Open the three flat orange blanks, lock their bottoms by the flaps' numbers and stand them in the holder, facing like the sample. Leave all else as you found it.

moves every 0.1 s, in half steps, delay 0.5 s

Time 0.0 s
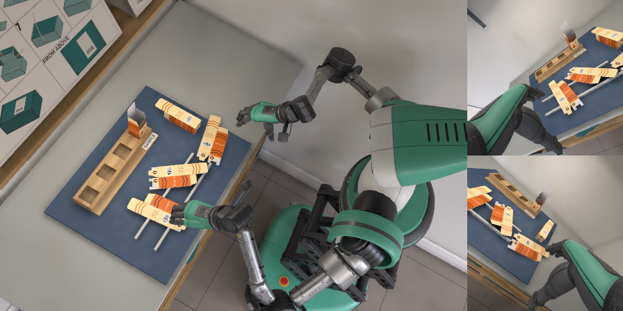C561 R570828444500600499409500541096t515488623i521606624m504606625r487607622l472604602e638807503 L525821363500600500591500459096t515512623i521394624m504394625r487393622l472396602e585830304

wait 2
R500502496498500500500
R499506490492498499500
R498510482488496497500e502504502
R496512476482496496500e502502500
R495514467478494496500e502506500
R498518460472494495500e504510500
R499520452466494495500e504512500
R497516447461496492500e506514503
R498512441455496491500e506514503
R501506436449498491500e508516503
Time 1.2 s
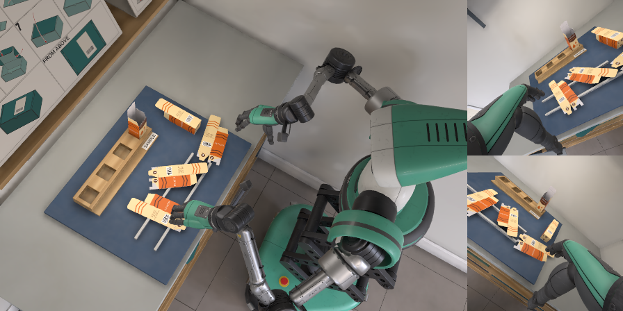C561 R569831440502599489408506538096t515488623i521606624m504606625r487607622l472604602e638809503 L525821363500600500591500459096t515512623i521394624m504394625r487393622l472396602e585830304

R501502432443500488500e508518501
R497492429437504486500e508520501
R495480433431508485500e508520501
R488468438427512483500e510522501
R481456448422516480500e512524501
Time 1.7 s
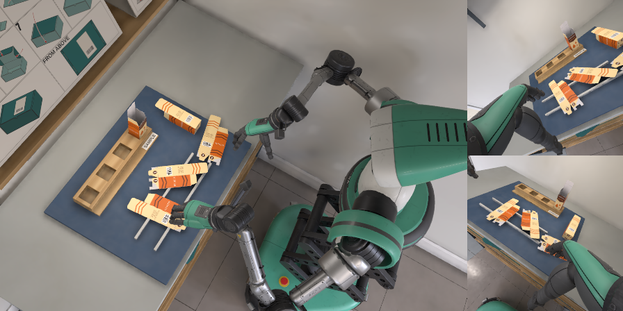C561 R568834427508592461407521530096t515488623i521606624m504606625r487607622l472604602e639811503 L525821363500600500591500459096t515512623i521394624m504394625r487393622l472396602e585830304

R472446459418520478500e512524501
R460440478414526475500e514526501
R446434500411534471500e514524501
R433434525409540467500e516524502
R420438552405544462500e514522499
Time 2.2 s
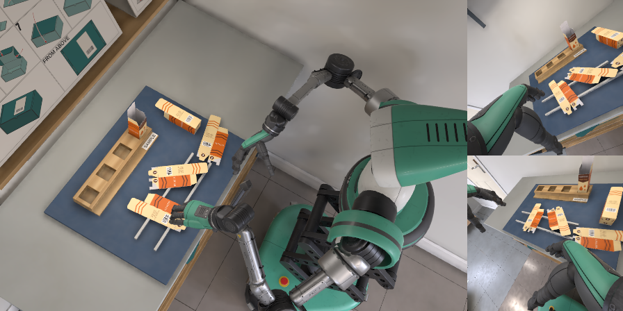C561 R567830408515554417412546514096t515488623i521606624m504606625r487607622l472604602e641816503 L525821363500600500591500459096t515512623i521394624m504394625r487393622l472396602e585831304

R409444579402548458500e512516501
R407460599404548454500e508506503
R415474602414542453500
R426482595424536452500
R440486580430528453500
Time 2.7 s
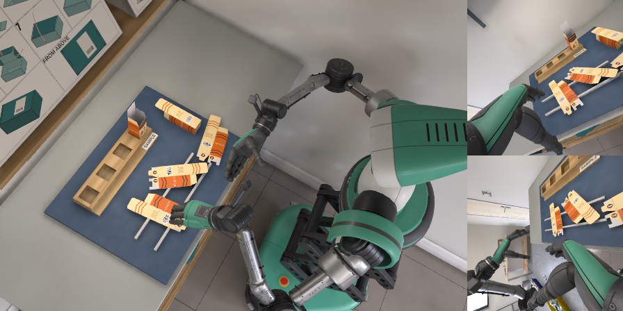C561 R552809405489471405428568488096t515488623i521606624m504606625r487607622l472604602e644823503 L525821363500600500591500459096t515512623i521394624m504394625r487393622l472396602e585830304

R449486567436522455500e489468505
R456488556442516458500e488466503
R463488544446512458500e488460503
R468490539446510458500e489456505
R472492533446510458500e490456503
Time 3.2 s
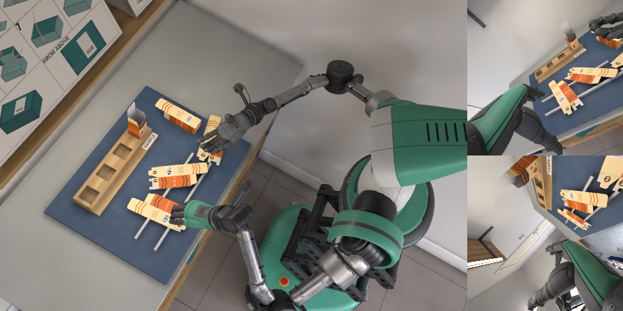C561 R529800432440431461447572455096t515488623i521606624m504606625r487607622l472604602e644821504 L525821363500600500591500459096t515512623i521394624m504394625r487393622l472396602e585830304

R477496532448510458500e490456503
R483498528450510459500e494452503
R487502527452510457500e494456501
R489502527452512457500
R491508529454516457500
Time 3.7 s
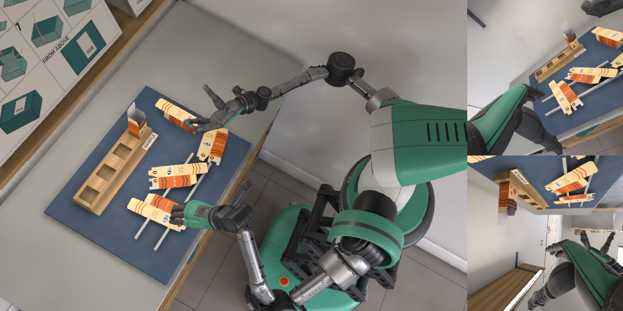C561 R518798447414449503464557426096t515488623i521606624m504606625r487607622l472604602e641811504 L525821363500600500591500459096t515512623i521394624m504394625r487393622l472396602e585830304

R492510535456520457500e492462495
R496512544460522454500e494466495
R498516554463526452500e493466493
R503520565467532448500
R511524571469534445500
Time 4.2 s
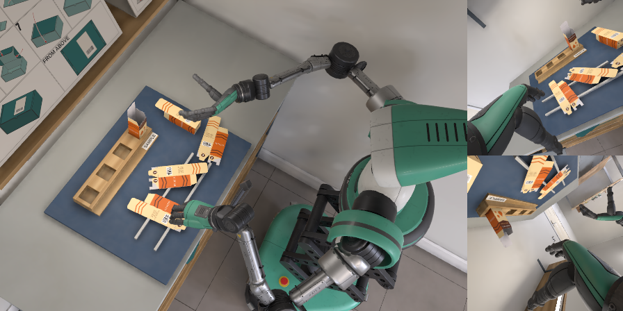C561 R513800456404491527472531409096t515488623i521606624m504606625r487607622l472604602e639800504 L525821363500600500591500459096t515512623i521394624m504394625r487393622l472396602e585830304

R521524569473530445500
R528520559477526447500
R533518550479520452500
R536512538480516456500
R539508530482512460500
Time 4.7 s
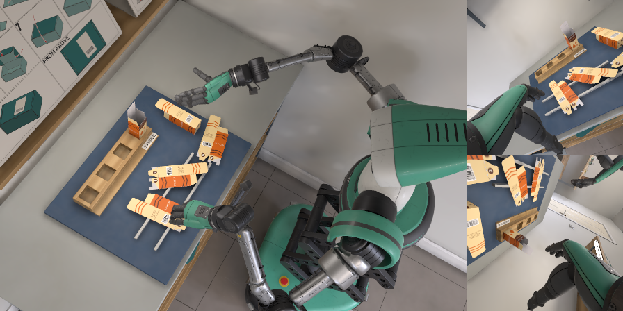C561 R513805468417536542461515409096t515488623i521606624m504606625r487607622l472604602e638793503 L525821363500600500591500459096t515512623i521394624m504394625r487393622l472396602e585830304

R540504520484508464500
R539502514485506468500
R535498510487504473500
R529496507488502477500
R526496505490500481500
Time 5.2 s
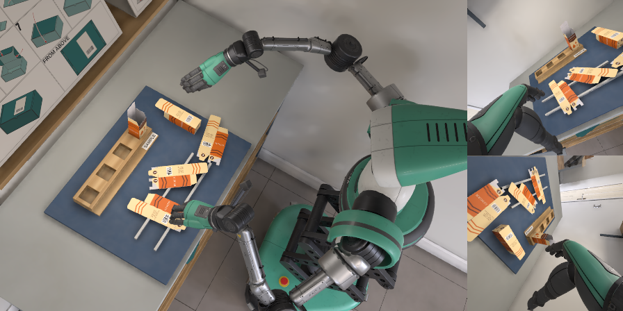C561 R524812483455579543449517416096t515488623i521606624m504606625r487607622l472604602e634788499 L525821363500600500591500459096t515512623i521394624m504394625r487393622l472396602e585830304

R522496502489500485500
R518496502493500489500
R512496501495500491500
R506496501
hold
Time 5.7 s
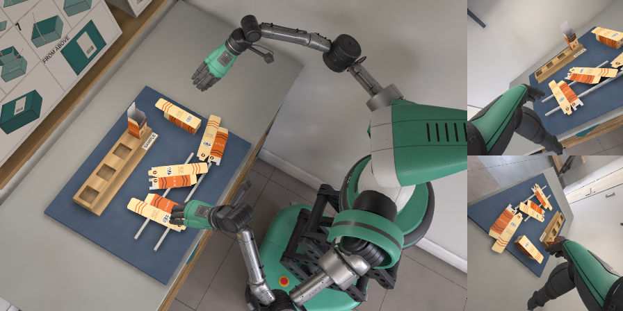C561 R534813486478592533451519415096t515488623i521606624m504606625r487607622l472604602e633786498 L525821363500600500591500459096t515512623i521394624m504394625r487393622l472396602e585830304

hold
hold
Rm500497500
Ri498500500m500480498r500487501l500497502
Ri496500500m500453483r500460494l502476507
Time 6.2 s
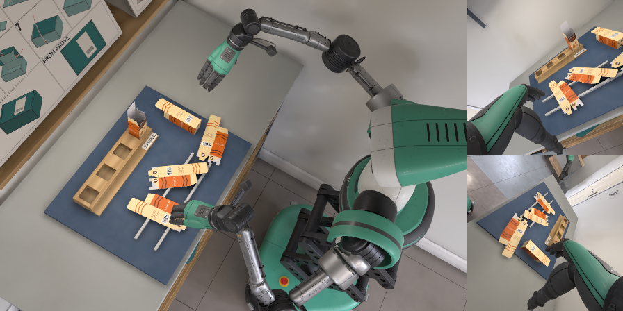C561 R537812486485595528452518414096t515488623i521606624m504606625r487607622l472604602e632786497 L525821363500600500591500459096t515512623i521394624m504394625r487393622l472396602e585830304

Ri495500500m502445459r502440468l506444494
Rm503463455r503451451l507441464
Ri498500500m502487469r502478455l504465454
Rr501496477l501493469
Rl500501487
Rr500500498
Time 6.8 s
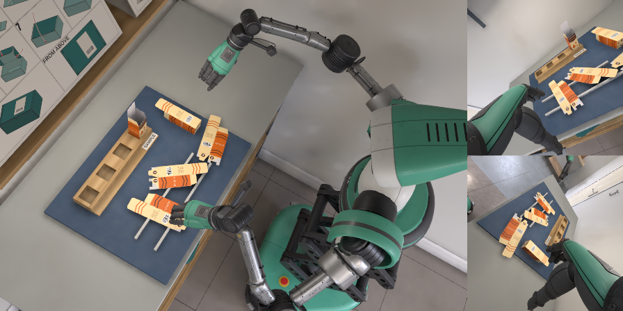C561 R537812486485595528452518414084t515488623i518605624m504568615r487575619l473587609e632786497 L525821363500600500591500459096t515512623i521394624m504394625r487393622l472396602e585830304

hold
Rr500501499 Li501500500r500513502l500503502
Li502500500m501500500r501546492l502524507
Li502500500m502500500r502560468l506556494
Lr502547450l507559464
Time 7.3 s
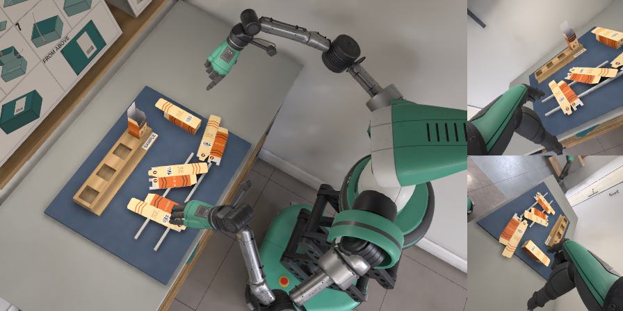C561 R537812486485595528452518414072t515488623i515606624m506544575r490540568l478539561e632786497 L525821363500600500591500459096t515512623i521394624m504394625r487393622l472396602e585830304

Lr502519457l504535454
Ll501507469
Ll500499487
Lr500499497
Lr500500498 B503503500
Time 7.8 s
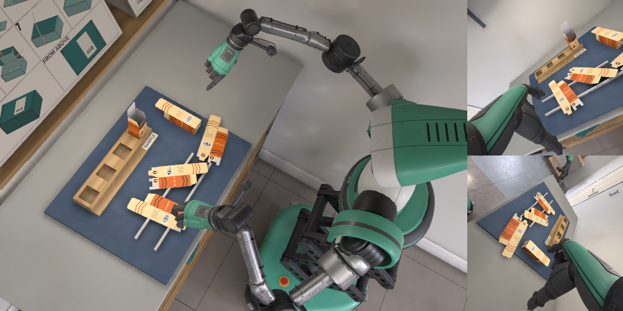C561 R537812486485595528452518414072t515488623i515606624m506544575r490540566l479539560e632786497 L525821363500600500591500459096t515512623i523395624m505394625r488451600l476442604e585830304

B509510500
R498500498 B517518500
B524526499
B530532499
B534536499
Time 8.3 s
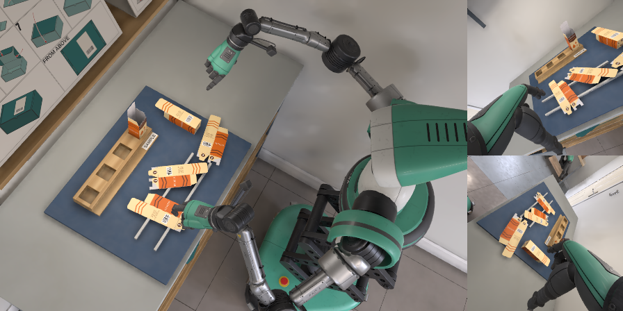C561 R537812486485595528452518414072t515488623i515606624m506544575r490540566l479539560e632786497 L525821363500600500591500459096t515512623i523394624m506394625r490460567l478461561e585830304

B534537500
B533535499
B529531499
B524525500
B516518500
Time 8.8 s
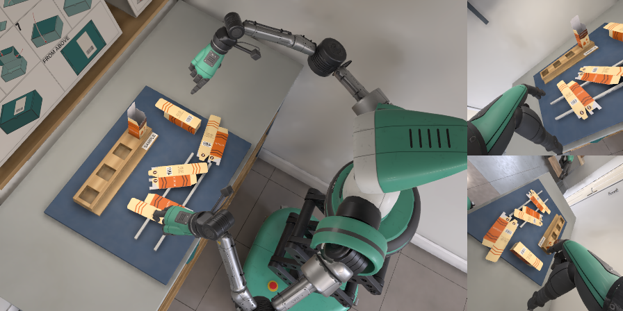C561 R523812479485595528452518414072t515488623i515606624m506544575r490540566l479539560e620786492 L510821357499600500591500459096t515512623i523394624m506394625r490460566l478461560e572830299

B508509500
hold
R510496503
hold
hold
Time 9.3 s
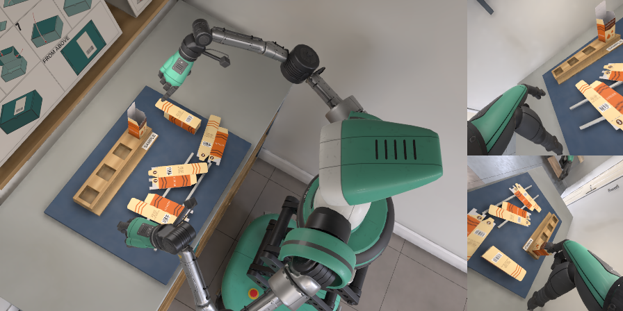C561 R501812471486595528452518414072t515488623i515606624m506544575r490540566l479539560e598786483 L489822348500600500591500459096t515512623i523394624m506394625r490460566l478461560e550830290

L496502498
hold
hold
hold
hold
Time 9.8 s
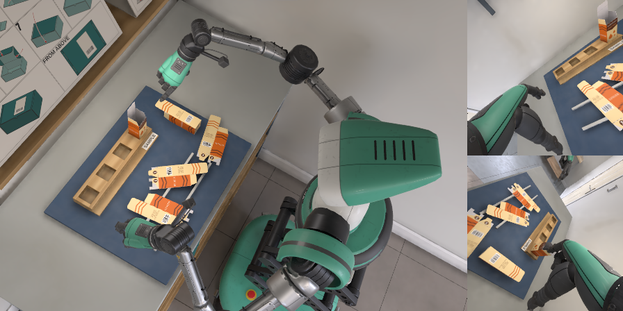C561 R501812470485595528452518414072t515488623i515606624m506544575r490540566l479539560e596786481 L488821348499600500591500459096t515512623i523394624m506394625r490460566l478461560e548830289

hold
R512516497498498498500t500504501i500497501 L499496510504498498500t500496501i500507501m500504500
R527534495496496496500t500509502i500491502 L500492524511496495500t500491501i500512501m500509500e491490505
R540550484493488491500t500511501i500489501 L505484551526492487500t500489501i500514500m500512500e487492513
R545554470487482487500t500512500i500488499 L511478571542488480500t500487500i501512500m500512500
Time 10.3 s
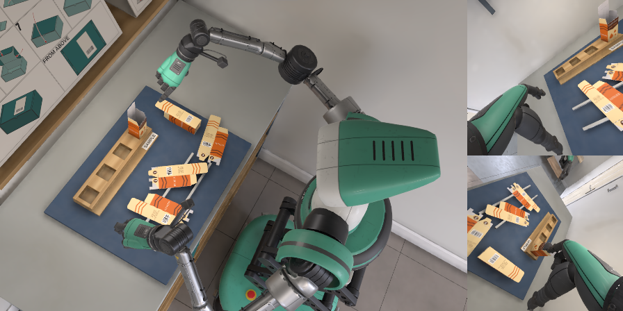C561 R501812470485595528452518414072t515488623i515606624m506544575r490540566l479539560e596786481 L488821348500600500591500459096t515512623i523394624m506394625r490460566l478461560e547830288

R545554454486478482500t500510495i500489492 L514470580551486475500t500488500i501511500m500512500
R540550444486478482500t500510490i500487485 L510464579551486475500t500489500i500506500m500511500
R537546435486478482500t500511484i500491486 L506456577551486475500t500494500i500503500m500505500
R533542431486478482500t500511496i500495500m500500499r500500499l500501498 L504450575551486475500t500499500m501500500
R529538429484478482500t499500497i500500498l500500499 L501444572551486475500t500494500i500504500m500502500r500499499l500499499
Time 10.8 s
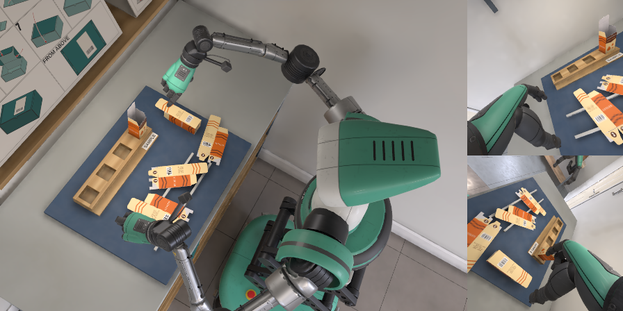C561 R508821466489597522460516410053t515500625i515592625m506544575r490540566l479539560e600791486 L489818358508598517593499464076t515500624i523411625m506407625r490460566l478461560e545830292

R526536426484478482500t500500498i500499499e478520482 L497440568551484475500t500499500i500501500m500502500r500499500l500500499
R524534426486478480500t500509495i501491495m500500498r500500498l501500499 L492434561551484475500t500496500i500502500m500503500
R522530426486478482500t500499497i500500497m500500501r500500501l501500500 L488430557551484475500t500502500i500499500m500501500
R519528430486478482500t500499500i500500499m500500501r500500501 L485426551551486475500
R519528436486478482500t501496498i500505499l500500501 L483424547551486475500t500502500
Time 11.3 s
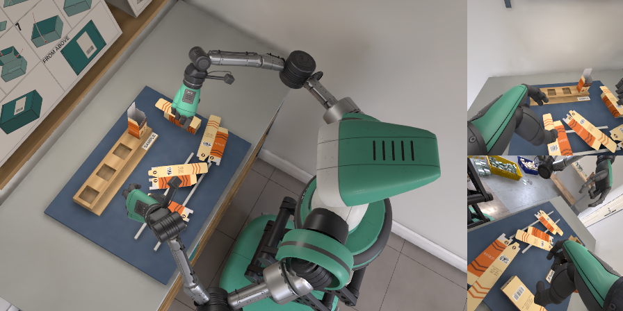C561 R517832451500600510478510403030t515516614i515579614m506544574r490541566l478539559e599798486 L492807378522580556596492473059t515490624i524417625m506415625r490460566l478461560e541835305

R518526446486478482500 L480422540551484477500i500499500
R517526453486480482500i500502499 L474424534549484477500
R512526465489484487500t500500499 L475434524540488480500
R507526475493490493500 L480450518530492485500
R503522486496496498500 L487472513517494492500
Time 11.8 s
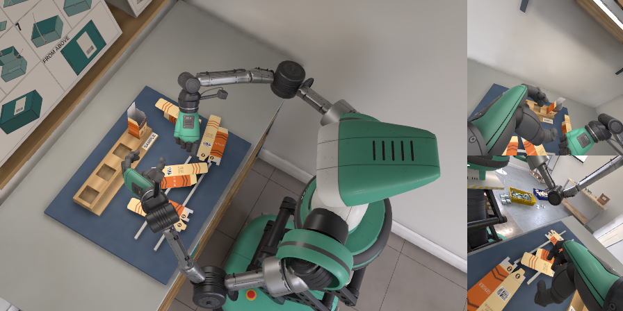C561 R523842430517599497501497400029t516516609i516577609m506544574r490540566l479539559e591805478 L489785396527536590596479480056t515489624i524419625m506418625r490459566l478461559e538837323

R503516494 L493488507
R500508500 L498496504
R500502500
hold
hold
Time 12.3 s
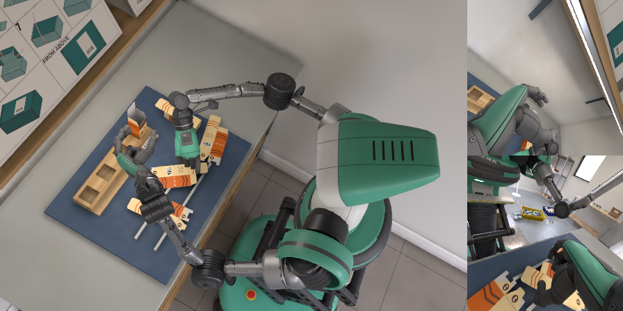C561 R526848422527596491513488402030t516516607i516579608m506544574r490540566l479539560e586810471 L483769402521502598593470481056t515489624i524418625m506418625r490459566l478461559e537835333

hold
R500514504500500498500t500501500i500498500
R499528506500502498500t500504500i500496499m500500498r500500499l500500499e500504500
R500538504500502498500t500501500i500499500m500499500r500499500l501500500
R502538502500502498500m500500501r500500501l500500501
R504536498i500501500r500500501l500500501
R504532498
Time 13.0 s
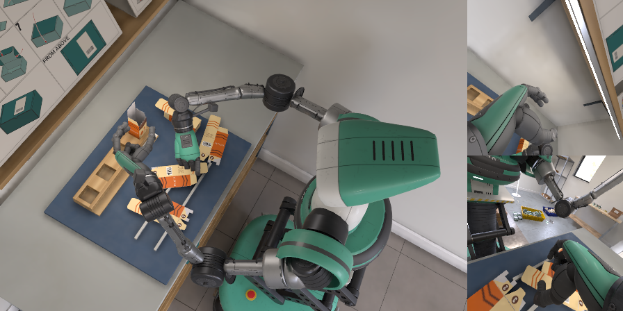C561 R526849422527596491512488402030t516516607i516579608m506544574r490540566l479539560e586811471 L482769403520502598594470481056t515489624i524418625m506418625r490459566l478461559e537835334

R504522498
R504516498
hold
R500502500
hold
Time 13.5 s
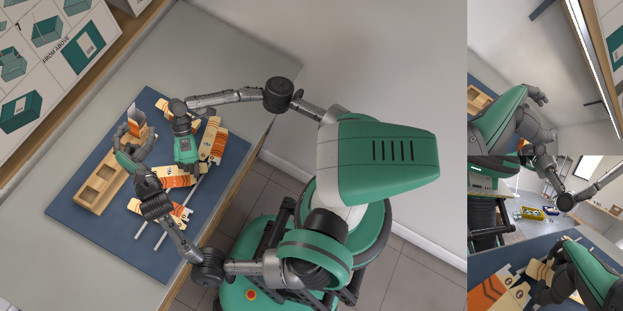C561 R527859422529595491511487401028t516517607i516577608m506544574r490540566l479539560e587815470 L482769403520502598594470481056t515489624i524418625m506418625r490459566l478461559e537835334

hold
hold
hold
hold
hold
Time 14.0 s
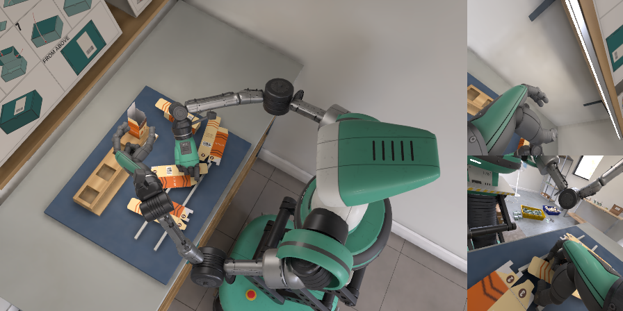C561 R527862422529595491511487401028t516517607i516577607m506544575r490540566l479539560e587816470 L482769403520502598594470481056t515489624i524418625m506418625r490459566l478461559e537835334

hold
hold
hold
hold
hold
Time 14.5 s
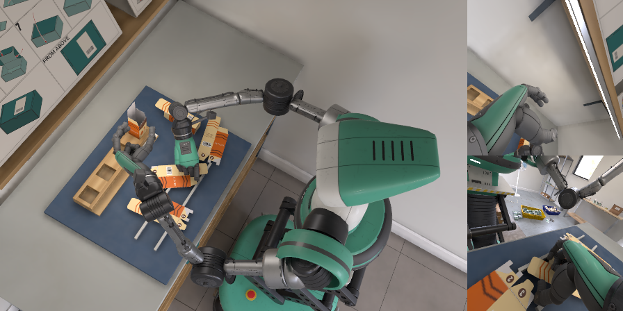C561 R527862422528595491511487401028t516517607i516577607m506544575r490540566l479539560e587816470 L482769403520502598594470481056t515489624i524418625m506418625r490459566l478461559e537835334

Rt501507499i501495500
Rt501512499i501489500
Rt501508499i501494500
Rt500499499i500500499m500500498r500500498l500500498
Rt500498500i500502500m500500497r500500497
Ri500501500m500500497l501500498
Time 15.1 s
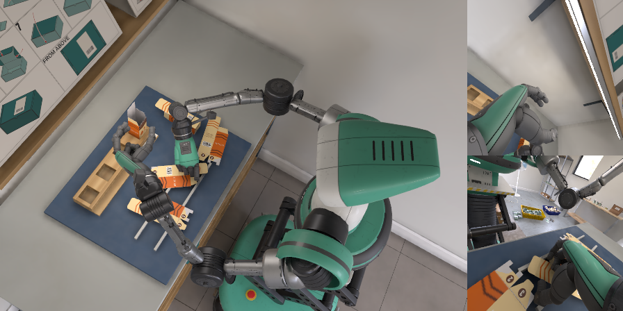C561 R527862422528595491511487401028t516517607i516577607m506544575r490540566l479539560e587816470 L482769403520502598594470481056t515489624i524418625m506418625r490459566l478461559e537835334

Rt500502500i500496500m500500502r500500501l500500501
Rt500504500i500495500
Rt500504500
Ri500497500
hold
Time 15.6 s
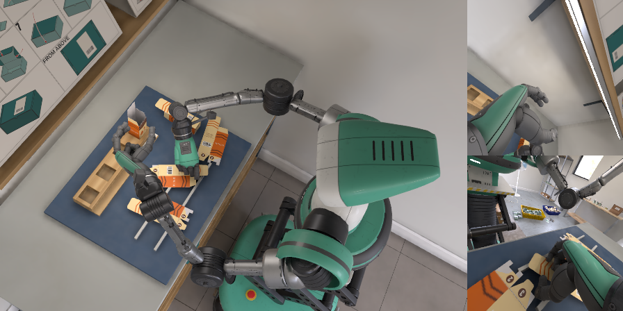C561 R527862422528595491511487401018t517524606i517571607m506544573r490540565l478539559e587816470 L482769403520502598594470481056t515489624i524418625m506418625r490459566l478461559e537835334

Rt500499500m500500499
Rt500499500
Ri500499500l501500500
Rt500501500i500498500m500500498r500500499l501500499
Ri500499500m500500501r500500501l501500500
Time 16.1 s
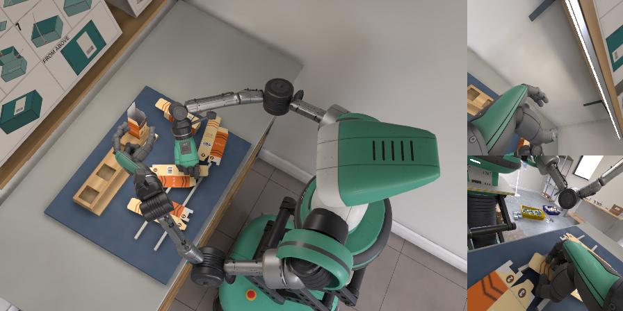C561 R527862422528595491511487401012t517528606i517566607m506544574r490540566l478539559e587816470 L482769403520502598594470481056t515489624i524418625m506418625r490459566l478461559e537835334

Rt500502500i500499500m500500499r500500499l500500499
Rt501501500i500501500m500500502r500500501l500500501
Rm500500501
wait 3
Rt499494501i499506500
Rt498489501i498511500
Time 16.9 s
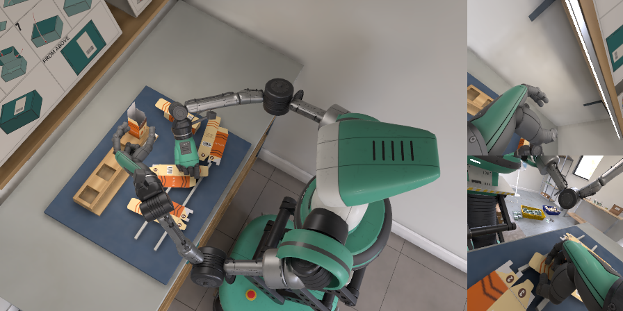C561 R527862422528595491511487401009t517529606i518564607m506544573r490540565l479539559e587816470 L482769403520502598594470481056t515489624i524418625m506418625r490459566l478461559e537835334

Rt498489501i499512500
Rt498492500i499508500
Rt499496500
Rt500498500
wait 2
R500492500
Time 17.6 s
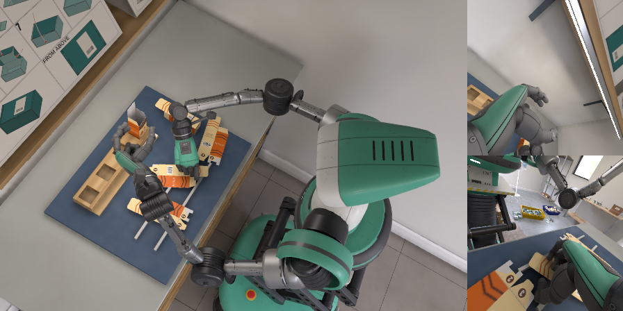C561 R527862422528595491511487401026t516518607i516576608m506544574r490540566l479539560e587816470 L482769403520502598594470481056t515489624i524418625m506418625r490459566l478461559e537835334

R500482500
R500466500
R500452500
R500448500
R500452500e499474506
R502468500
R502488500
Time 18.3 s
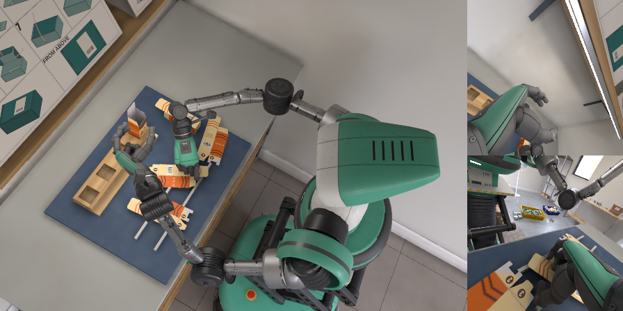C561 R527860422528595491511487401030t516516607i516579608m506544574r490540566l479539560e587814471 L482769403520502598594470481056t515489624i524418625m506418625r490459566l478461559e537835334

R500502500
R500504500
hold
hold
hold
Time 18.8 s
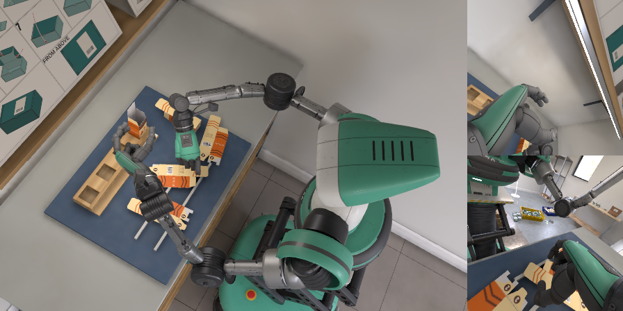C561 R527849422528596491511488401030t516516607i516579608m506544574r490540566l479539560e587810472 L482769403520502598594470481056t515489624i524418625m506418625r490459566l478461559e537835334

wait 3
R508512497502508502500i500499500
R515526493504514504500t500503500i500496499m500500499r500500498l500500499
R517536494503516506500t500500501i500499500m499500500r499500500
R515536493504512504500t500504499i500496499m500500499r500500499l500500499
R509534495t500500499i500501500m500500501r500500501l500500501
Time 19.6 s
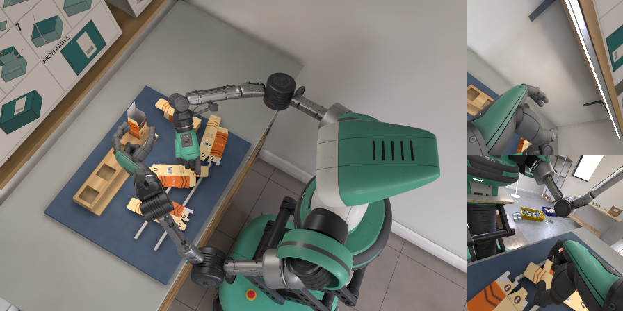C561 R527850422528595491511487401030t516516607i516579608m506544574r490540566l479539560e587810472 L482769403520502598594470481056t515489624i524418625m506418625r490459566l478461559e537835334

R504530496
R502524498
R502518498
R500510500
hold
